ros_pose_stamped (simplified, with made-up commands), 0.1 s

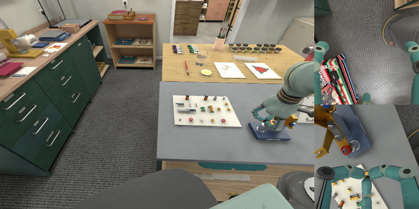R 284 -552 128, 7 -16 -98, -17 97 -17, 10, tips 0 -12 132, 12 6 132, -11 7 132. L 335 443 398, 0 0 -100, 0 -100 0, 142, tips 0 82 147, 71 -41 147, -71 -41 147. Base. Head -18 45. Camera 100 -26 567, 67 -22 -71, -31 -95 0
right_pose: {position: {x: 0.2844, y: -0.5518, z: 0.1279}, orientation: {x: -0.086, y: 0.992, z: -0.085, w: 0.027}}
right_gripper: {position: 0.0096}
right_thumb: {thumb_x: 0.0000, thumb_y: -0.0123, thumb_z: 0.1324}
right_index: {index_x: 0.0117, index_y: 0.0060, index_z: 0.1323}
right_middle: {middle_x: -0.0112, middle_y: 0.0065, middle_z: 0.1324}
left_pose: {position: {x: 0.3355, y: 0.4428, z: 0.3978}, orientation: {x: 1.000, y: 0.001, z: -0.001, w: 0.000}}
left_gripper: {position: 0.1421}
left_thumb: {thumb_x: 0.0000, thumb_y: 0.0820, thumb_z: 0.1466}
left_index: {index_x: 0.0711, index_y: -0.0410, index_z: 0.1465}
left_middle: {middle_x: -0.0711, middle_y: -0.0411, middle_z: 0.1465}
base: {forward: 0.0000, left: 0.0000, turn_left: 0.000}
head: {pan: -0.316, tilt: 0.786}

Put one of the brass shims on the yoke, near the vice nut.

right_pose: {position: {x: 0.2479, y: -0.6036, z: 0.1346}, orientation: {x: -0.086, y: 0.991, z: -0.102, w: 0.033}}
right_gripper: {position: 0.0000}
right_thumb: {thumb_x: 0.0000, thumb_y: -0.0100, thumb_z: 0.1309}
right_index: {index_x: 0.0077, index_y: 0.0044, index_z: 0.1300}
right_middle: {middle_x: -0.0065, middle_y: 0.0038, middle_z: 0.1291}
left_pose: {position: {x: 0.3355, y: 0.4429, z: 0.3977}, orientation: {x: 1.000, y: 0.001, z: 0.000, w: 0.000}}
base: {forward: 0.0001, left: 0.0001, turn_left: 0.000}
head: {pan: -0.314, tilt: 0.786}
